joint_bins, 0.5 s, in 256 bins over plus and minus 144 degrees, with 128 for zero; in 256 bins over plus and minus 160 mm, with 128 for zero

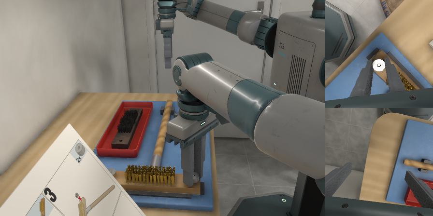R joints 106 66 -81 125 -70 105 -106, 444 -345 169, 0 0 -100, 20 98 0, 128. L joints 99 52 -92 126 -83 90 -156, 482 239 58, 0 0 -100, 77 63 0, 27. Torso joints 553. Camera 613 765 505, -11 -89 -44, -99 14 -4

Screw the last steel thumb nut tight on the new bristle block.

128 128 128 128 128 128 128 255 128 128 128 128 128 128 130 76 128
